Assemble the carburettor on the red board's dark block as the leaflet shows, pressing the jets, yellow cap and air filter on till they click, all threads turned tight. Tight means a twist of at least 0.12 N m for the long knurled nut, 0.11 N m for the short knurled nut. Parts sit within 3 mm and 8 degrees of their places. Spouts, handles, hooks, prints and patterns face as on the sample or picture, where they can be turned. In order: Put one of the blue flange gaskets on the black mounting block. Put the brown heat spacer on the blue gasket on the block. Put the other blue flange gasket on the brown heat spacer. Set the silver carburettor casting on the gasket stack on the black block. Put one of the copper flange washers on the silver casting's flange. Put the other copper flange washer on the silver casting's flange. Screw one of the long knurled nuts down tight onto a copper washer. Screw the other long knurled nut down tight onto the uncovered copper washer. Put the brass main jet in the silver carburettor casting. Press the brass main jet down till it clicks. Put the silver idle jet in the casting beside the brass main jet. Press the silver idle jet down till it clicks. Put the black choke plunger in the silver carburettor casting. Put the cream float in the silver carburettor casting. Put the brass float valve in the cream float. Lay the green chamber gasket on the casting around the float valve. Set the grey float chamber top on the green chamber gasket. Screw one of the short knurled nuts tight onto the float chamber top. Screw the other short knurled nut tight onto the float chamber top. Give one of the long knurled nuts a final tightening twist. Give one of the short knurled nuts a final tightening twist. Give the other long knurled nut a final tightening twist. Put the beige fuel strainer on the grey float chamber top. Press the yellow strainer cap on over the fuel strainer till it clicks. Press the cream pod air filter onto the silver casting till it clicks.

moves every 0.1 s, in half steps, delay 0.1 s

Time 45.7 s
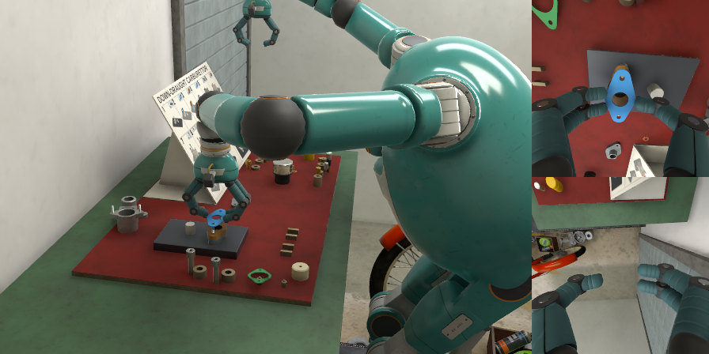C523 R494576697500600500402500517042t500470629i512529630m488529630e561547676 L476633513500600500401500516032t500526629i512476631m488476631e503560446

L500510500
L500510500
L500510500
L500510500
L500510500
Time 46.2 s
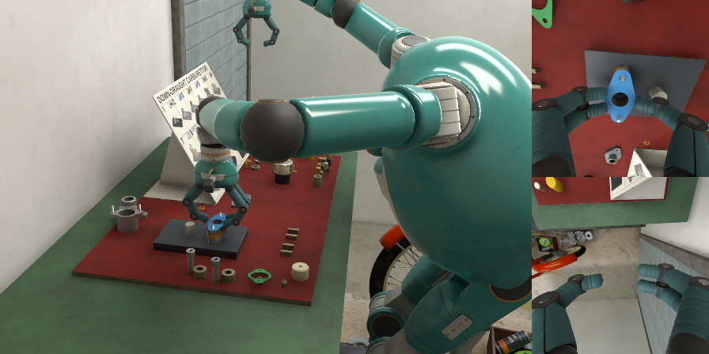C523 R494576697500600500402500517042t500470629i512529630m488529630e561547676 L476635513500600500401500516032t500526629i512477631m488476631e503562446

L500508500
L500506500
hold
hold
hold
Lt500499500i500501500m500501500
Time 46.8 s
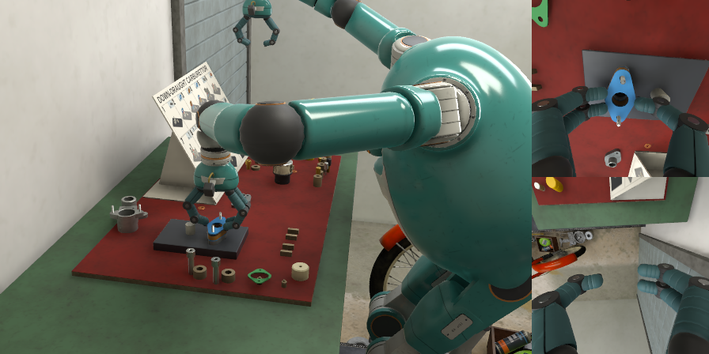C523 R494576697500600500402500517042t500470629i512529630m488529630e561547676 L476637513500600500401500516032t500526629i512477631m488476631e503563446

Lt500501500i500499500m500499500
Lt500502500i500498500m500498500
Lt500504500i500496500m500496500
Lt500502500i500496500m500496500
hold
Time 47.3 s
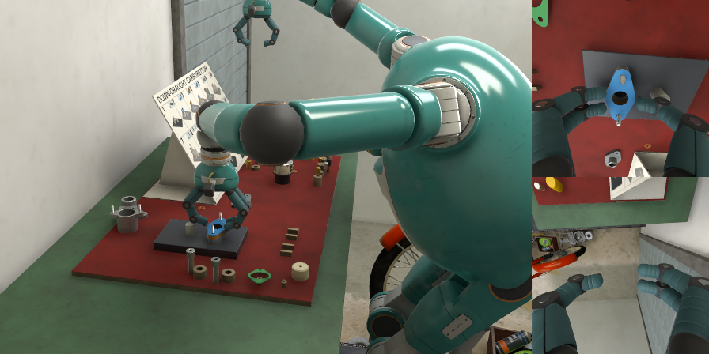C523 R494576697500600500402500517042t500470629i512529630m488529630e561547676 L476637513500600500401500516037t500528629i512474631m488474631e503563446

hold
hold
hold
L500484500
L496466501
L483452508500498500500
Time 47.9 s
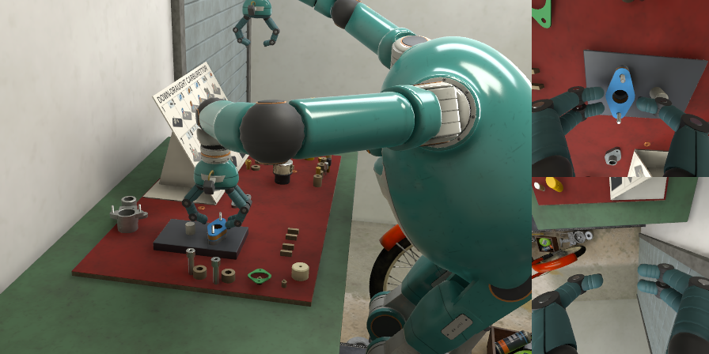C523 R494576697500600500402500517042t500470629i512529630m488529630e561547676 L476635513500600500401500516039t500529629i512472631m488472631e503562446

L468446514500494500500
L456454521500492500500
L450468522500492500500
L459482518500494500500
L472488511500496500500
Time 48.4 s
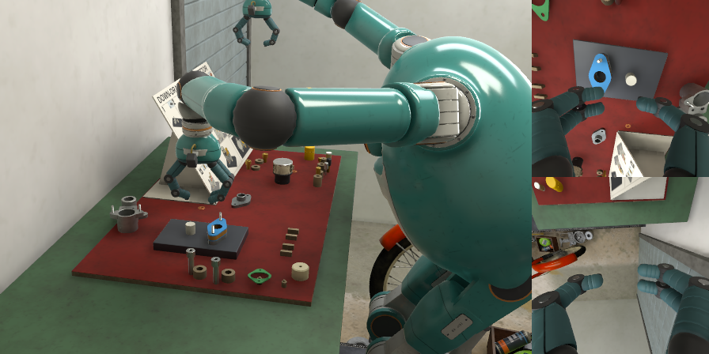C523 R494576697500600500402500517042t500470629i512529630m488529630e561547676 L466623518500600500400500510039t500529629i512472631m488472631e500559451

L487494505
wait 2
L500500500t500501501
Lt500505506i500495505m500495505
Lt500519515i500480514m500480514
Lt500534516i500464516m500464516
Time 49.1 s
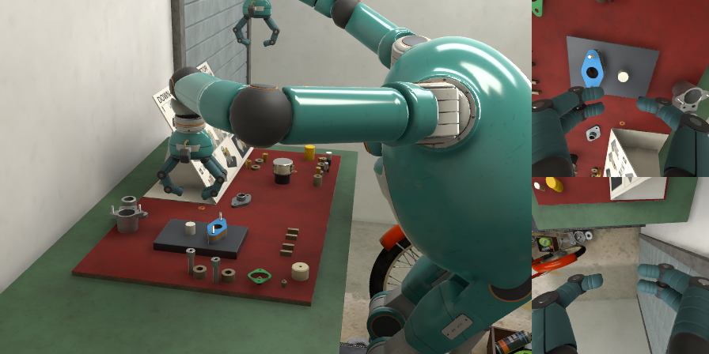C523 R494576697500600500402500517042t500470629i512529630m488529630e561547676 L464622519500600500400500509041t500530631i512471632m488471632e499559454

Lt500540510i500461510m500461510
Li500473503m500473503
Lt500515499i500487499m500487499
hold
hold
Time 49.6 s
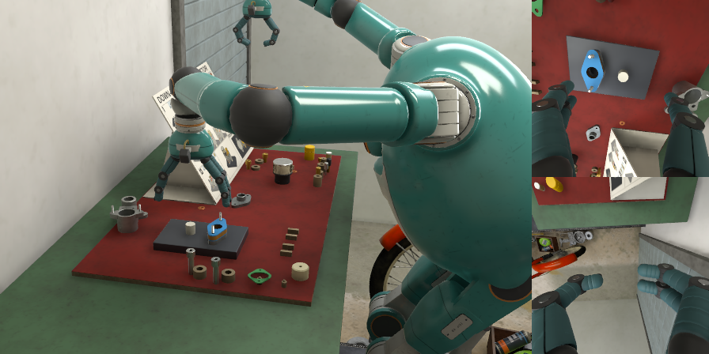C523 R494576697500600500402500517042t500470629i512529630m488529630e561547676 L464622519500600500400500509126t500574646i512427646m488427647e499559454

L493500504500498500500t500495500i500505500m500505500
L487502507t500488500i500513500m500513500
L480502509500498500500t500488500
L474504510500496500500t500490500i500512500m500511500
L468504514500494500500t500493500i500512500m500512500
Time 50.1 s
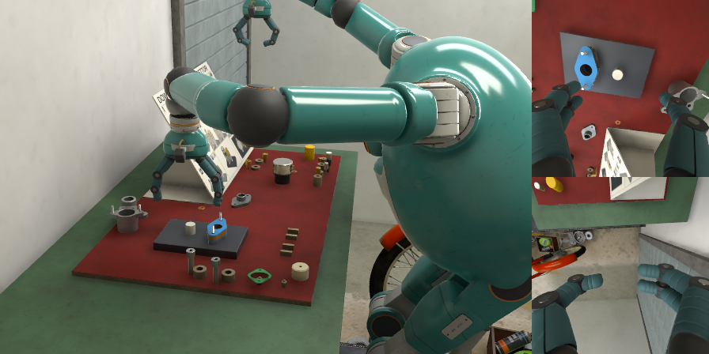C523 R494576697500600500402500517042t500470629i512529630m488529630e561547676 L460623520500600500400500507107t500563646i512439647m488439647e498559456

L465504519500494500500t500494500i500512500m500512500
L460504520500494502500t500495500i500512500m500512500
L456506521500494502500t500494499i500512500m500512500
L454506521500492500500t500493499i500512500m500512500
L453506519500492500500t500492500i500512500m500512500
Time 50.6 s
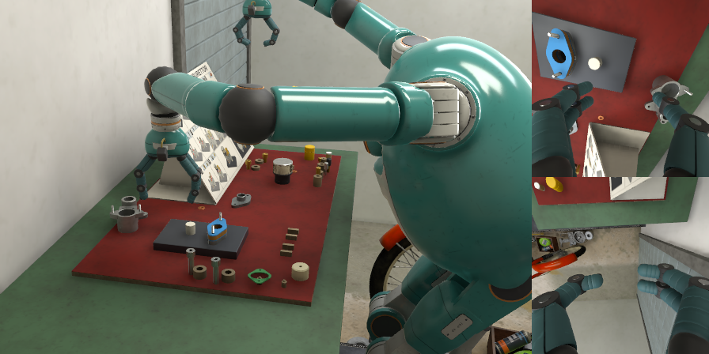C523 R494576697500600500402500517042t500470629i512529630m488529630e561547676 L449624525500600500400500501081t500554646i512456647m488455647e494561464

L455506519500494500500t500491500i500505500m500505500
L456506521500494502500t500490500i500505500m500505500
L454506523499492502500t500490500m500503500
L454506521499492502500t500491500
L454506521500492500500t500497500i500504500m500504500
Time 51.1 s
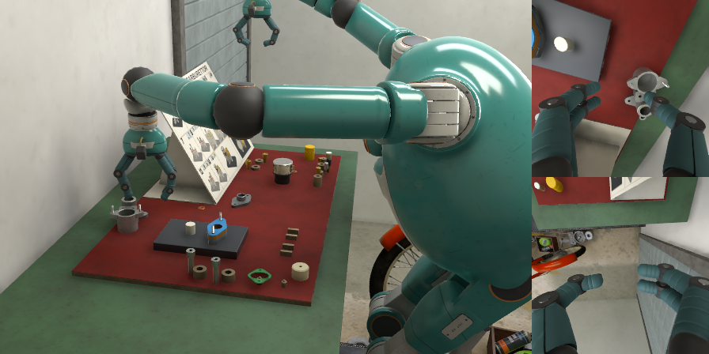C523 R494576697500600500402500517042t500470629i512529630m488529630e561547676 L437625531500600500400500494058t500541646i512465647m488465647e491564478

L456506521500494500500t500488498i500511498m500511498
L460506520500494502500t500497500i500502500m500502500
L466506514500494502500i500498500m500498500
L478512509
L487518505
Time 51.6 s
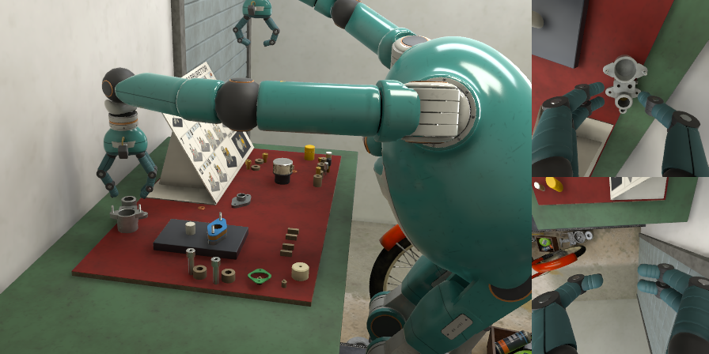C523 R494576697500600500402500517042t500470629i512529630m488529630e561547676 L426627536500600500401500488048t500534645i512469646m488469646e490566496

L494518501
L498512500
L498506500
L500502500500498500500
hold
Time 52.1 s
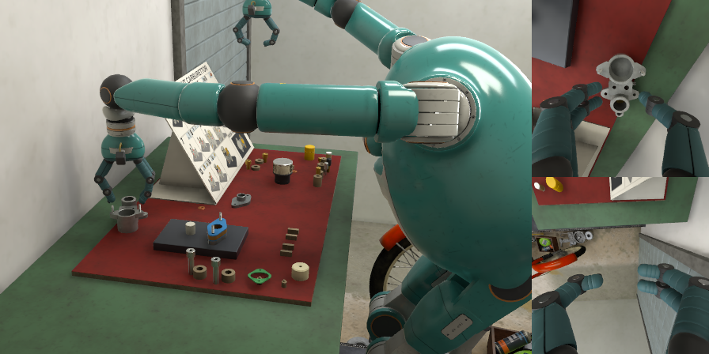C523 R494576697500600500402500517042t500470629i512529630m488529630e561547676 L425630536500600500401500488051t500535646i512467646m488467646e490568500

L500500500
hold
hold
L498510500
L498520499498498500500
L498526499
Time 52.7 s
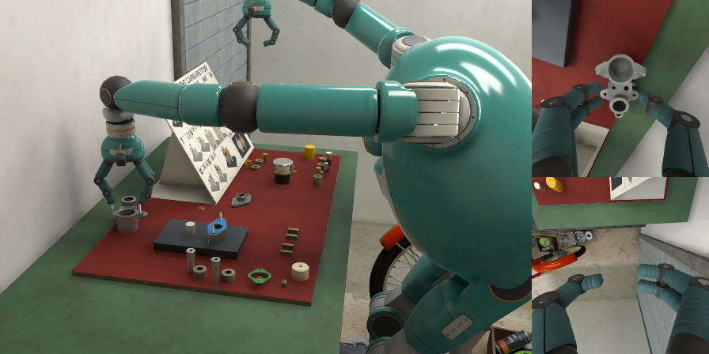C523 R494576697500600500402500517042t500470629i512529630m488529630e561547676 L425632536500600500401500487051t500535646i512467646m488467646e490569501

L498524500
L500524500
L500520500
L500510500
hold
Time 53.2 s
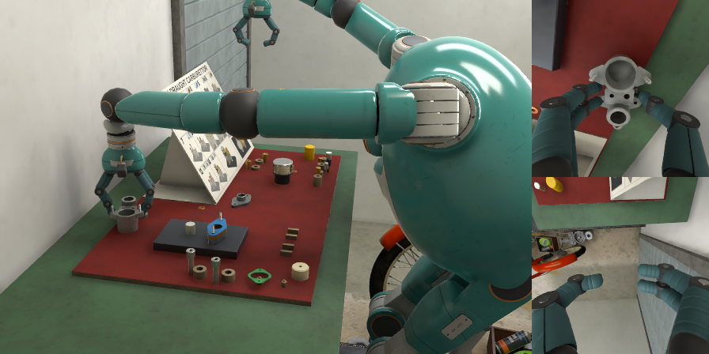C523 R494576697500600500402500517042t500470629i512529630m488529630e561547676 L425638536500600499401500486051t500535646i512467646m488467646e491572503

hold
Lt500495500i500505500m500505500
hold
Lt500495500
Lt500495500i500505500m500505500
Lt500495500i500505500m500505500
Lt500495500m500505500
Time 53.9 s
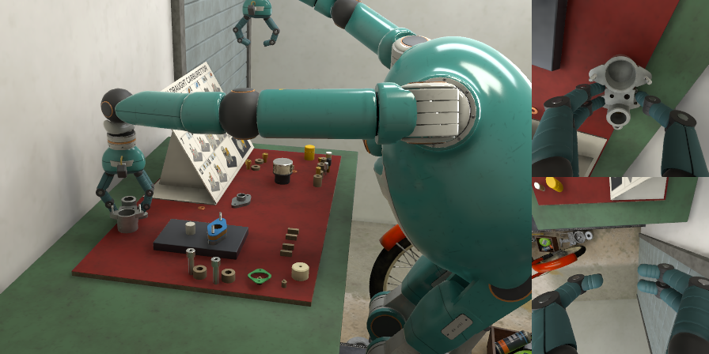C523 R494576697500600500402500517042t500470629i512529630m488529630e561547676 L425638536500600499401500486041t500530646i512472646m488471646e491572503

Lt500495500i500499500m500505500
Lt500495498i500503499m500503499
Lt500487496i500510498m500509498
L500502500t500480492i500517495m500515495
Lt500479492i500517495m500517495
Lt500478492i500518495m500517495
Lt500479492i500517495
hold
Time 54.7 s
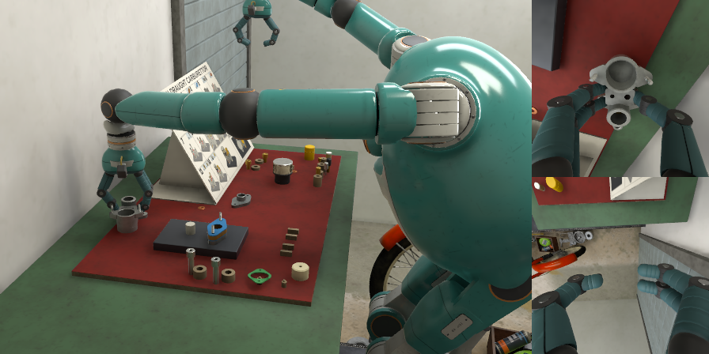C523 R494576697500600500402500517042t500470629i512529630m488529630e561547676 L425638536500600499401500486032t500525645i512475646m488475646e491573503

hold
L501480498500502500500
L503458497500506500500
L517446492502522500500
L536450485502542500500
L548464476500556500500
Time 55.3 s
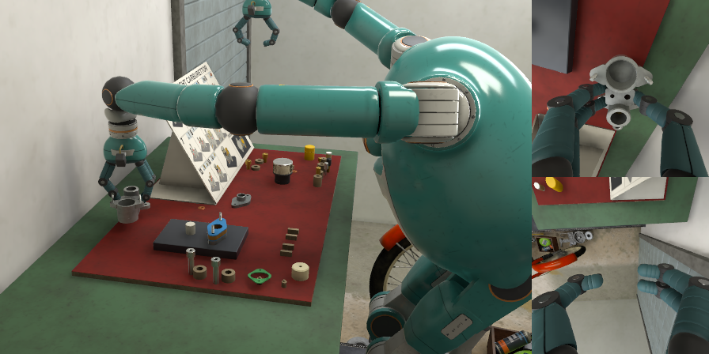C523 R494576697500600500402500517042t500470629i512529630m488529630e561547676 L427630535500600500400500498032t500525645i512475646m488475646e490569497

L552478475500562500500
L554484475500566500500e507480426
L554484475500566500500e510480432
L554482475500564500500e512482439
L554484475500564498500
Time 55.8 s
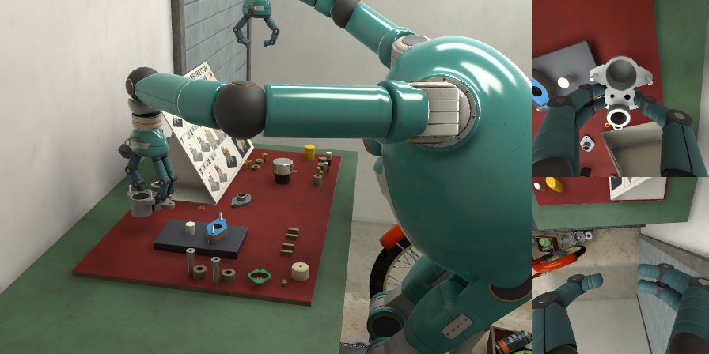C523 R494576697500600500402500517042t500470629i512529630m488529630e561546676 L441625528499600499416500555032t500525645i512475646m488475646e491563475

L552482475501564498500
L552486475500564498500
L552484475500564500500
L552484475500564500500
L552484475500564498500
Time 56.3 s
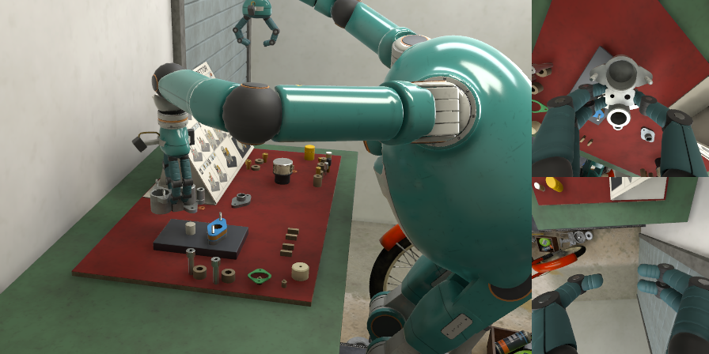C523 R494576697500600500402500517042t500470629i512529630m488529630e561546676 L456621521499600500463500593032t500525645i512475646m488475646e496560460

L552484475500564498500
L550486478500562500500
L544492479500554500500
L528508487500534498500
L511522495500516498500e504504491
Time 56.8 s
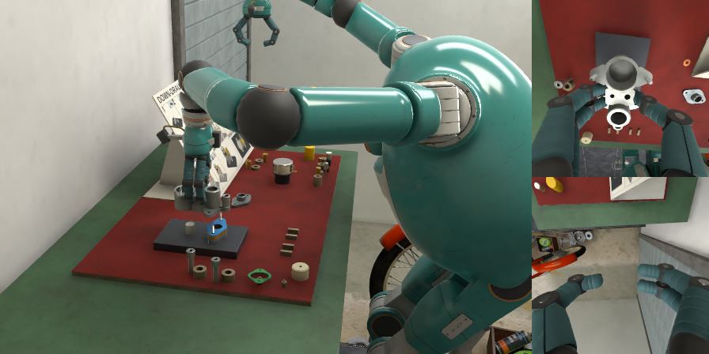C523 R494576697500600500402500517042t500470629i512529630m488529630e561546676 L469619515499600500517500599032t500525645i512475646m488475646e501558449

L504518499e500500500
hold
hold
L500500500
hold
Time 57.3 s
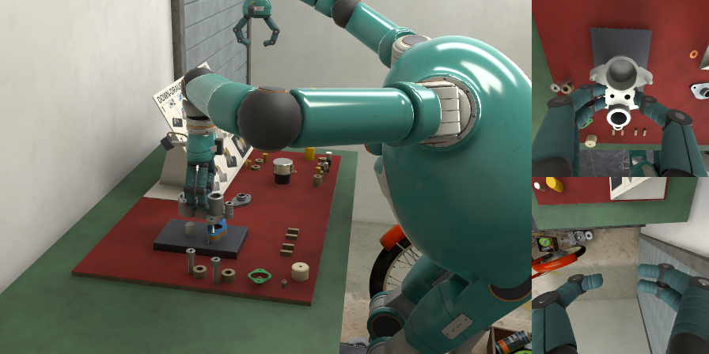C523 R494576697500600500402500517042t500470629i512529630m488529630e561546676 L470622515500600500521500598032t500525645i512475646m488475646e502558448

hold
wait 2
L502500500500498502500
L502502500
L502502500498496500500
L502504500498496500500
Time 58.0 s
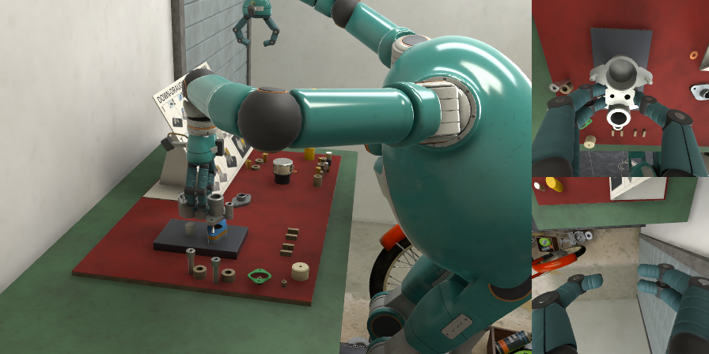C523 R494576697500600500402500517042t500470629i512529630m488529630e561546676 L470622515499600500520500598032t500525645i512475646m488475646e502558448

L502506500
L502506500
L500506500
L500508500
L500508500
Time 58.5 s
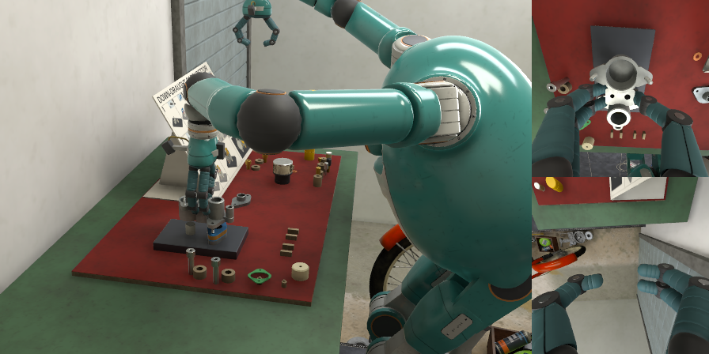C523 R494576697500600500402500517042t500470629i512529630m488529630e561546676 L470624515499600499518501598032t500525645i512475646m488475646e502559448

L500508500
L500508500
L500508500
L500508500
L500506500
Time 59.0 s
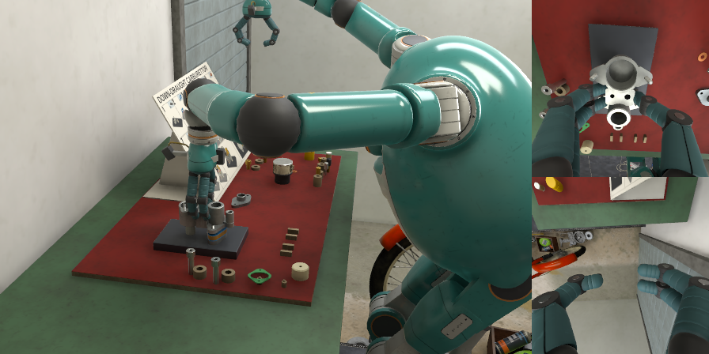C523 R494576697500600500402500517042t500470629i512529630m488529630e561546676 L470627515499600499518501598032t500525645i512475646m488475646e501561448

hold
L500502500
hold
L500498500
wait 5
Lt500480493
L500500500t500490497i500508498m500508498
Lt500501500i500499500m500499500
Lt500502500i500498500m500498500
Lt500503500i500497500m500497500
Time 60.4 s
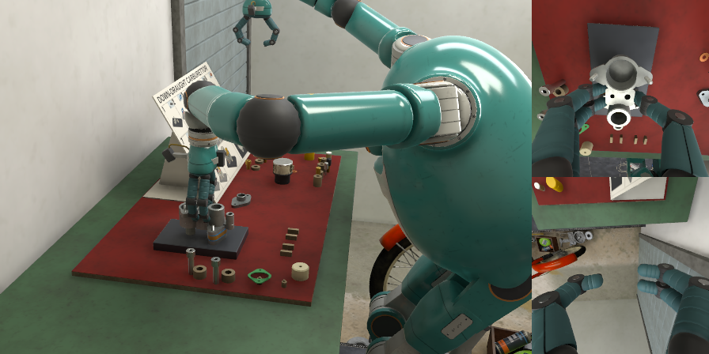C523 R494576697500600500402500517042t500470629i512529630m488529630e561546676 L470628515499600499518501598035t500526645i512474646m488474647e501561448

Lt500503500i500497500m500497500
Lt500505500i500496500m500496500
Li500497500
hold
hold
hold
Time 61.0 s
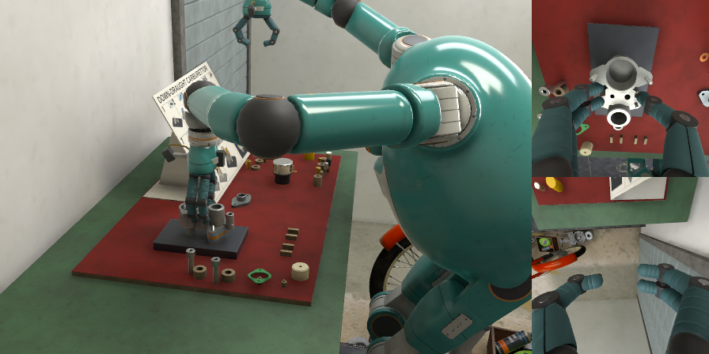C523 R494576697500600500402500517042t500470629i512529630m488529630e561546676 L470628515499600499518501598046t500532645i512469646m488469647e501561448

hold
Lt500501500i500499500m500499500
Lt500508503i500492502m500492502
Lt500518504i500480503m500479503
Lt500534502i500466502m500465502
Lt500533499i500465499m500465499
Li500475497m500475497
Lt500515497
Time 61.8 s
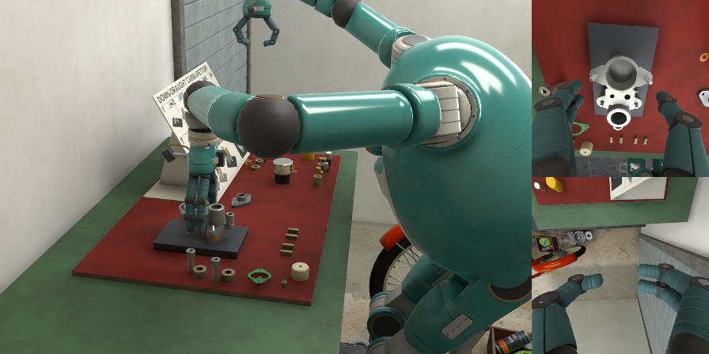C523 R494576697500600500402500517042t500470629i512529630m488529630e561546676 L470628515499600499518501598115t500566648i512434649m488433649e501561448

Lt500508497m500496498
Lt500504498
L500498500t500495499i500504499m500505499
L500490500t500487500i500511500m500511500
L500478500i500511500m500511500
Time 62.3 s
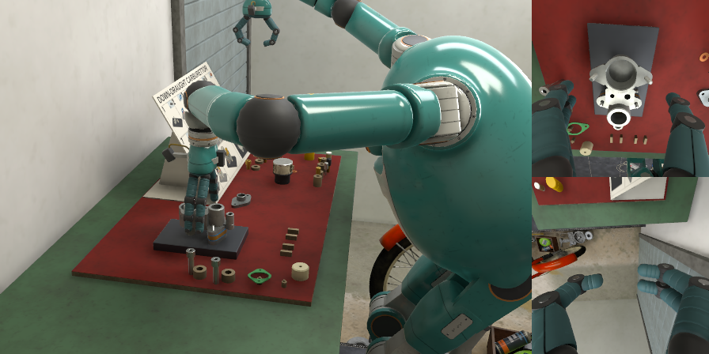C523 R494576697500600500402500517042t500470629i512529630m488529630e561546676 L470628515499600499518501598126t500573646i512429647m488429647e501561448

L500466500500498500500t500489500i500511500m500511500
L499458502500494500500t500493500i500510500m500511500
L498454511500486500500t500494500i500510500m500511500
L497458521500476500500t500495500i500511500m500511500
L494470528500468500500t500494499i500511499m500511499
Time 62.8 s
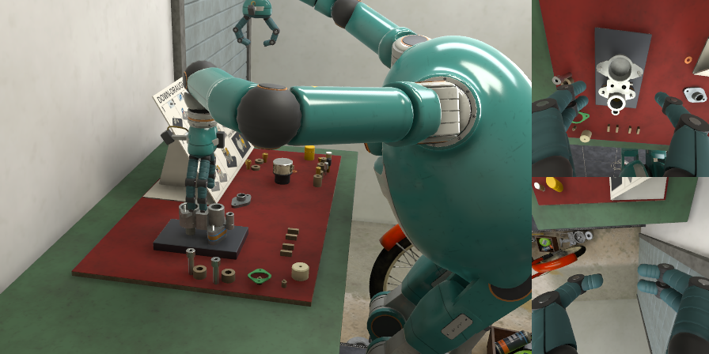C523 R494576697500600500402500517042t500470629i512529630m488529630e561546676 L470617516499600499511501599094t500558646i512446647m488447647e501557449

L495484532500462500500t500493499i500511496m500511495
L493494532500460500500t500492499i500511491m500511490
L494498534500460500500t500492500i500513485m500513485
L495500532500462500500t500491496i500512487m500511488
L495500532502462500500t500491493i500511492m500511493
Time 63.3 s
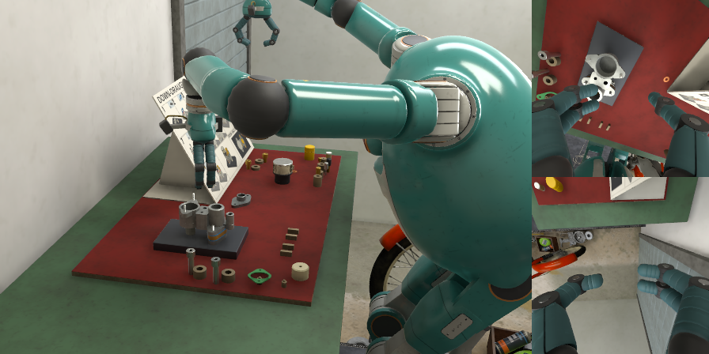C523 R494576697500600500402500517042t500470629i512529630m488529630e561546676 L468614525499600499475501597064t500547645i512465636m488466635e498556456

L493500532502460500500t500491490i500510497m500510498
L496500534500460500500t500488487i500511499m500511499e489494531
L495500532500460500500t500489490i500505499m500506499e489490533
L495500532500462500500t500491494i500505499m500505499e489496533
L493502532500462500500t500494498i500503500m500503500
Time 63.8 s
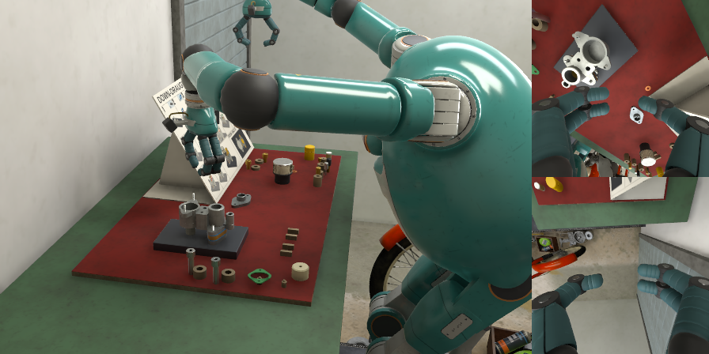C523 R494576697500600500402500517042t500470629i512529630m488529630e561546676 L467614534500600499441501581034t500530630i512478630m488479631e495555465

L494500534502460500500t500495500
L496500534502460500500t500492500
L495500532500460500500t500496500i500501500m500501500
L495500532500462500500t500492498i500504498m500505498
L495500532500462500500t500500499i500501500m500501500
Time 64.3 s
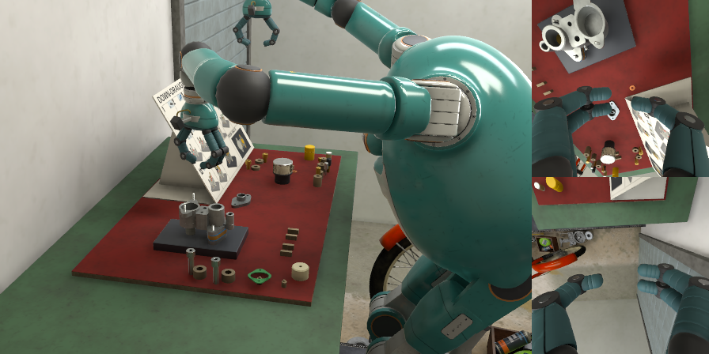C523 R494576697500600500402500517042t500470629i512529630m488529630e561546676 L465614543500600499416501554023t500522629i512481630m488482631e492556473

L493504532500460502500t500496498i500504498m500504498
L493510532500460502500t500500501i500499501m500498501
L495522532500462500500
L497536530500466500500i500498501m500497501
L497548521502476500500
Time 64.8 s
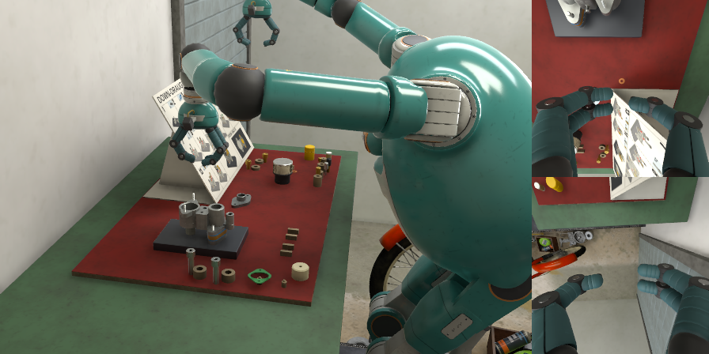C523 R494576697500600500402500517042t500470629i512529630m488529630e561546676 L464618552500600500402500520019t500519629i512483630m488483630e491557482

L496552511502486500500
L499554504
L500550502
L500546500
L500538500
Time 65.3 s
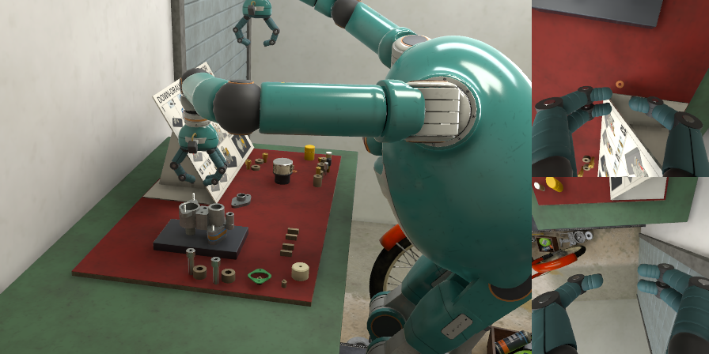C523 R494576697500600500402500517042t500470629i512529630m488529630e561546676 L463632554500600500401500511020t500519629i512482630m488482631e490564485

L500528500
L500516500
L500508500
hold
hold
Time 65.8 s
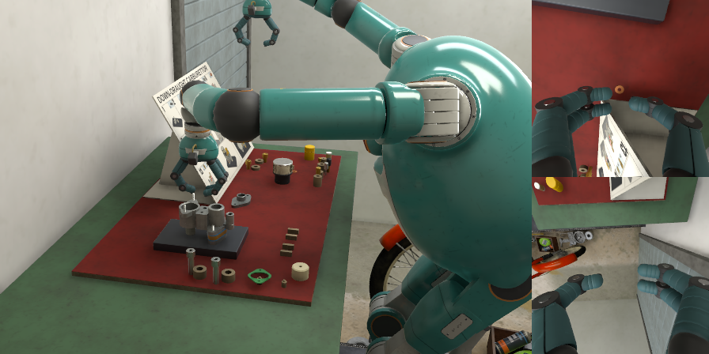C523 R494576697500600500402500517042t500470629i512529630m488529630e561546676 L463637554500600500401500511020t500519629i512482630m488482631e490568486

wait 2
L500512500499500502500
L500526500
L500532500
L500532500
L500528502
